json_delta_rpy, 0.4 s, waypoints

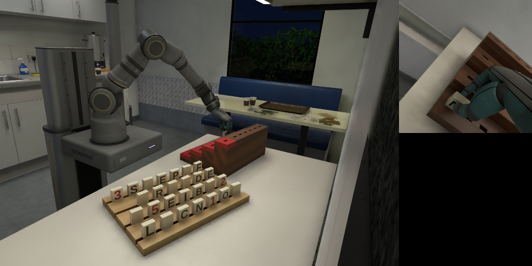R 383 376 909, 3 16 -99, 98 -18 0, 5, tips 12 28 104, 13 52 105, 6 38 53. Base. Camera 842 -627 1274, -48 81 -32, 85 52 4

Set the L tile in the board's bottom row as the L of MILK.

{"arm": {"grip": 0.12, "thumb": {"thumb_x": 0.0, "thumb_y": -3.0, "thumb_z": 0.0}, "index": {"index_x": 0.0, "index_y": 2.7, "index_z": 0.0}, "middle": {"middle_x": 0.0, "middle_y": -1.0, "middle_z": 6.0}}, "base": {"forward": -0.1, "left": 0.1, "turn_left": 0.0}}
